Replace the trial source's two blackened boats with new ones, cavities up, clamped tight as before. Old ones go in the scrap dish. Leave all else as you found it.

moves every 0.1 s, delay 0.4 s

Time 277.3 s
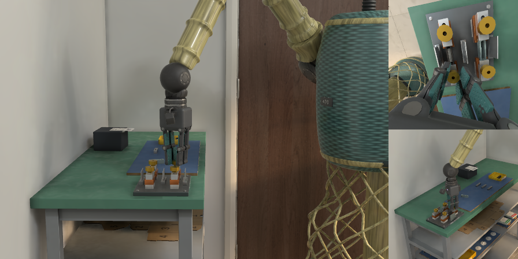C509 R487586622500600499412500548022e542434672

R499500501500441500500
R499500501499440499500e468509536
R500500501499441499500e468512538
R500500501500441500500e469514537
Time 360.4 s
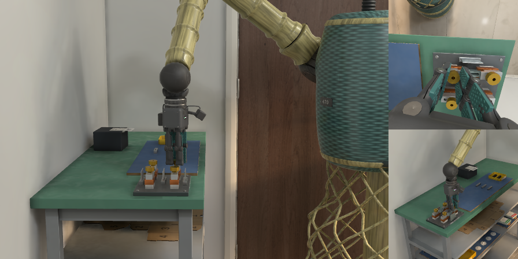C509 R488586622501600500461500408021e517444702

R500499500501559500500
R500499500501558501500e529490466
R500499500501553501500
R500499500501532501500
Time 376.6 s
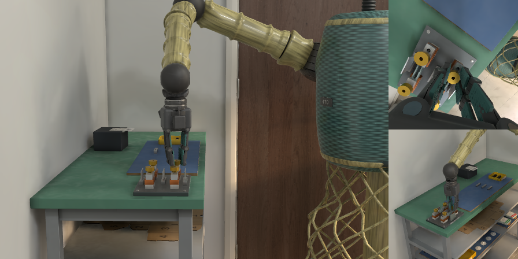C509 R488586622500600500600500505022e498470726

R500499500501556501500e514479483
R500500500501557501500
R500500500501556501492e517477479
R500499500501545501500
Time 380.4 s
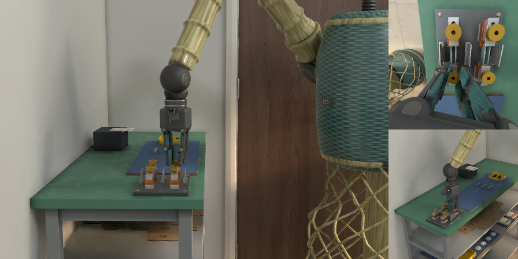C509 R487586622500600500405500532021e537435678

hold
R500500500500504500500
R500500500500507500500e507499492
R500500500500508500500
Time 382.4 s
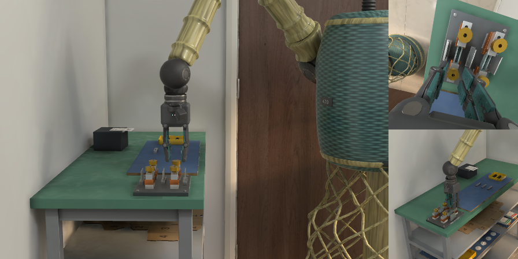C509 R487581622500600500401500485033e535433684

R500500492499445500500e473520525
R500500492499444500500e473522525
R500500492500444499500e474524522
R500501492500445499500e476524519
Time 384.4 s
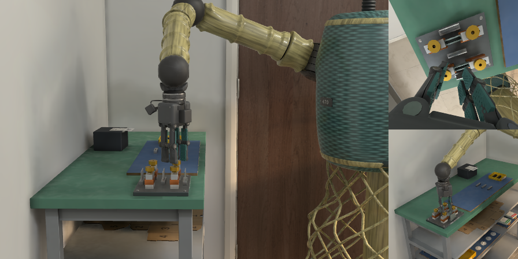C509 R487580605500600500544500590033e496478716

R500505496500447500500e495517501
R500508498500447500500e495517502
R501509499500449499500e495517503
R501508500500455499500e496514503
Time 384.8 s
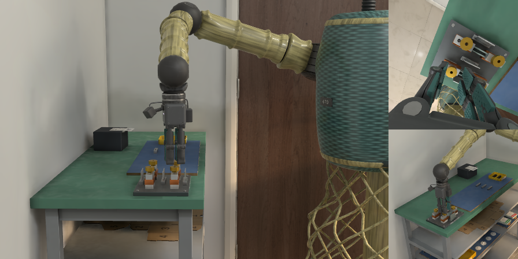C509 R487580602500600500467500594033e493485716

R500507500499463500500e497512502
R500505500499473500500e498508502
R501504500500482500485e499504501
R501502500500491500500e499503500
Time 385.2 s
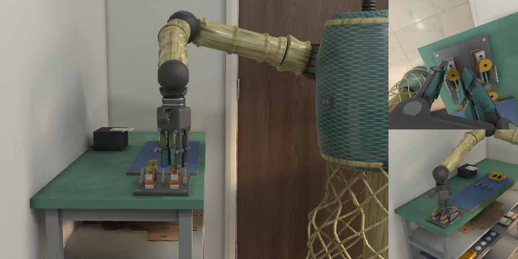C509 R487584602500600500412500548033e491492717

hold
R500500500
hold
hold
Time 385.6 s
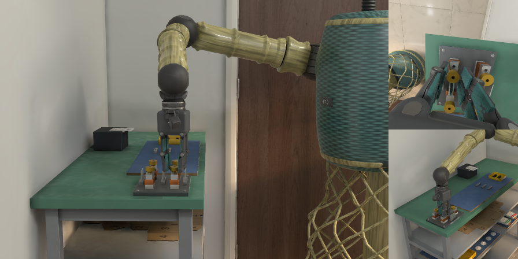C509 R487586602500600500402500520022e491494717

R500500500500522500500
R500500500501543500500e503490496
R500500500501552501500e503491496
R500500500501553501500
R500500500500553501500e504487495
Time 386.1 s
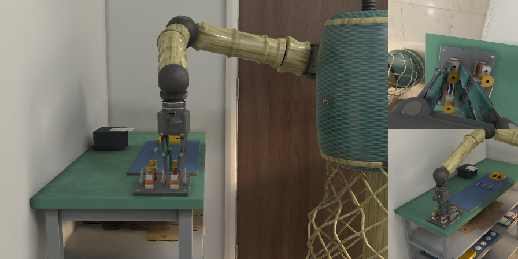C509 R487586602500600500405500532021e491493717

R500500500500553501500
R500500500501553500500e504488495
R500500500501552500500
R500500500501552501500e505487494
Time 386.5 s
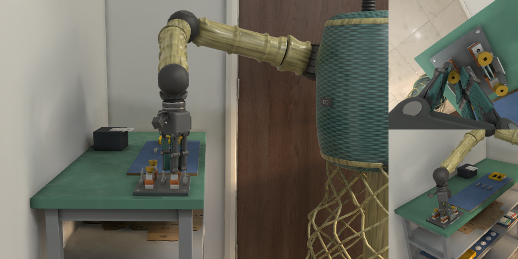C509 R487586602500600500454500589021e492489715

R500500500501553501500
R500500500500553500500
R500500500500553500500e507484492
R500500500501553501500
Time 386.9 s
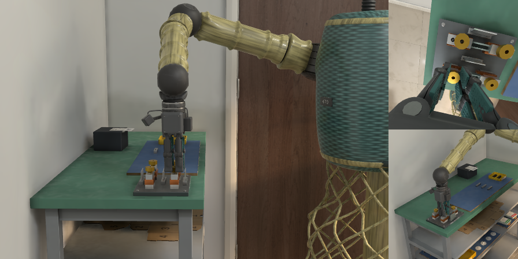C509 R487586602500600500530500595021e494483713

R500500500501554501500e509483490
R500500500501555500500
R500500500501556500500e511481488
R500500500501555500500
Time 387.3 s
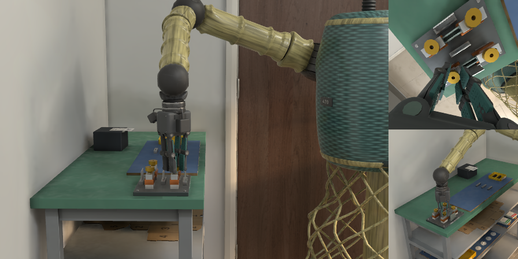C509 R487586602500600500589500546021e498476710

R500500500501555501500e513479486
R500500500501556501500
R500500500501556501500e516479483
R500500500501555500500
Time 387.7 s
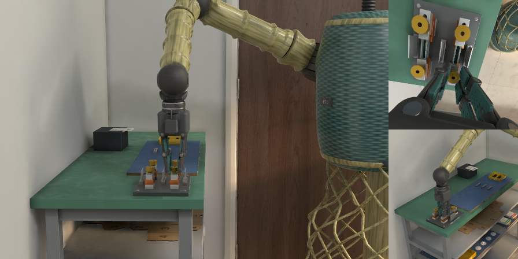C509 R487586602501600500594499466021e502468705

R500500500501555500500
R500500500501555501500e522478478
R500500500501555501500
R500500500501549501492e521483478
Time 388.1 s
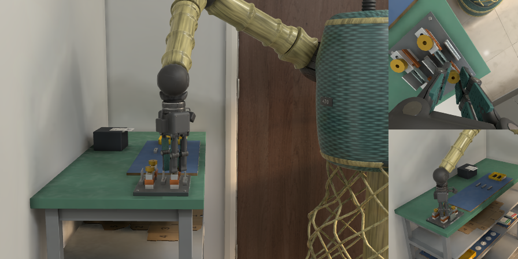C509 R487586602501600500539500408021e508459698

R500500500501537501500
R500500500501527500500
R500500500500523500504
R500500500500522500500
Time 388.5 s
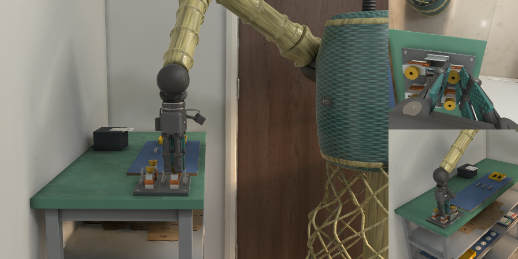C509 R487586602500600500462500407021e517451689

R500500500501522500500e510494490
R500500500501522500500
R500500500501522500500
R500500500501522500500e511495489
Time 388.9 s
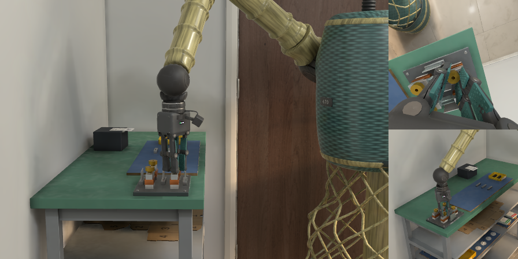C509 R487586602500600500431500428021e522447683

R500500500501522500500
R500500500501523500500
R500500500501523501500
R500500500501522501500e511496489
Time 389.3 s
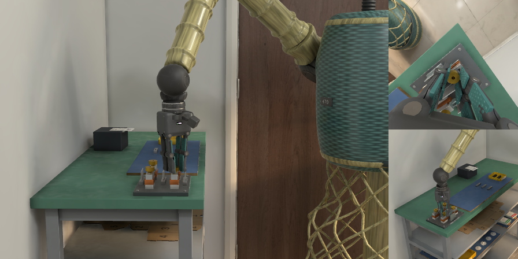C509 R487586602500600500411500454021e526445679

R500500500500522500500
R500500500500523500500
R500500500500523500500
R500500500501520501500
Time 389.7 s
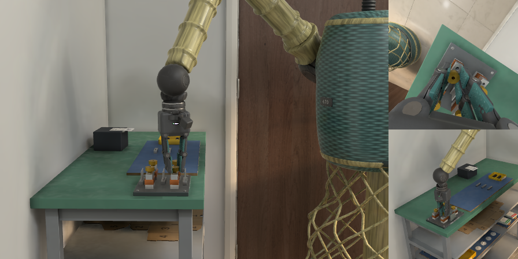C509 R487586602500600500401500486021e531443674

R500500500501514501500
R500500500500498500500
hold
hold
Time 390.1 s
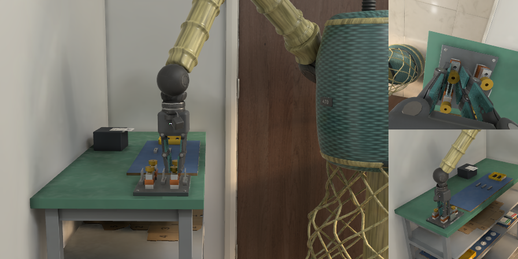C509 R487586602500600500402500518021e536442669

hold
hold
R500500500500503500500
R500500500500506500500
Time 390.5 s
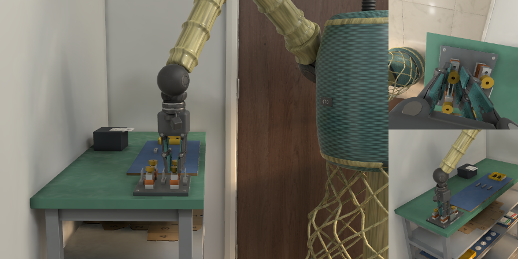C509 R487586602500600500401500517021e536442669

R500500500500506500500
hold
hold
R500500500500501500512
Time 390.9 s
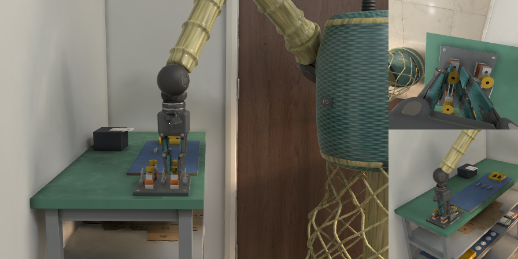C509 R487586602500600500402500520021e537442668

hold
hold
hold
R500497500
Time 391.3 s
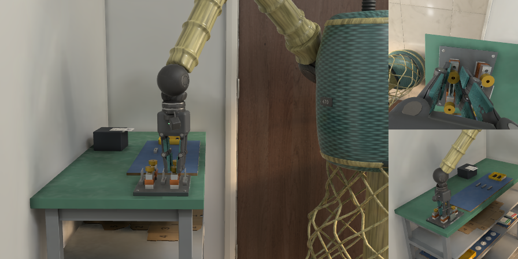C509 R487586602500600500402500522022e537442668

R500486500
R502473501500499500540e506485512
R510460505500492500540e510475522
R518453510500483500540e513468530
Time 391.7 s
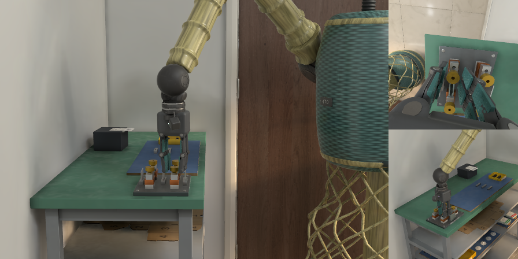C509 R487586602500600500403500523033e537442668

R530456517500472500529e513466538
R539463521500464500500e509469544
R540470521500463499500
R535475518500468499500
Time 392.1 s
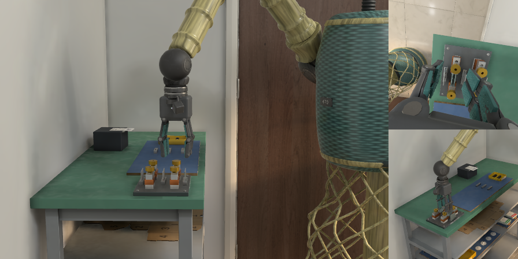C509 R490571604500600500401500511075e542432676

R526482513500476499500
R517488509501484499500
R509494505501491499500
hold
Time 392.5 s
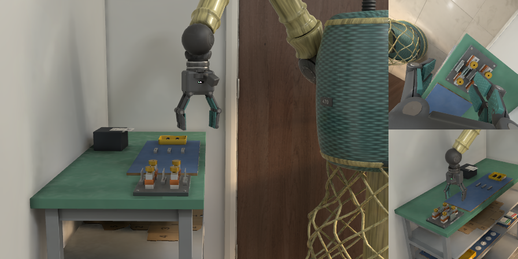C509 R506557612499600499408499461080e546420694

hold
R500500499
hold
hold
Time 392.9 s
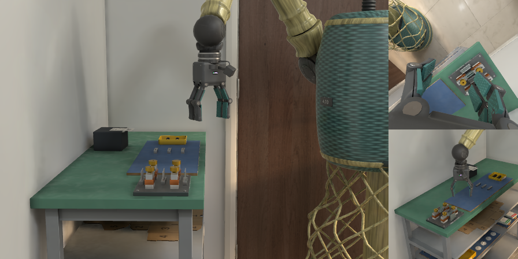C509 R511553615500600500415500447080e547418699

hold
hold
hold
hold
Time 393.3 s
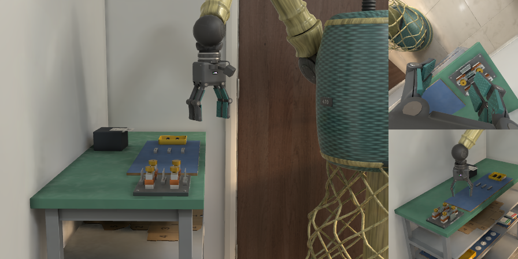C509 R511553614500600500415500447080e547418699

hold
hold
hold
hold
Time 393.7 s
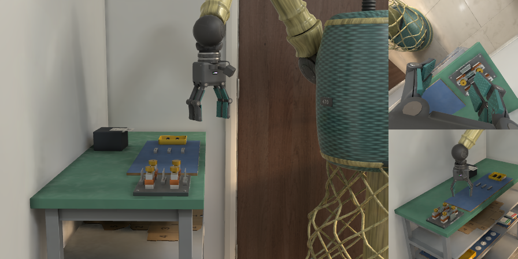C509 R511554614500600500415500447080e547418699

hold
hold
hold
hold
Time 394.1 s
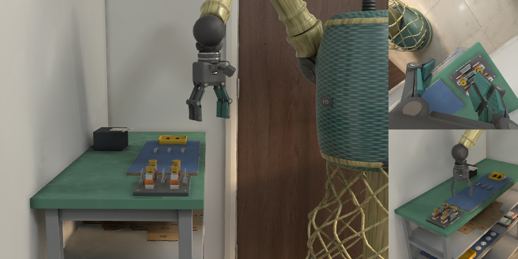C509 R511554614500600500415500447080e547418699

done
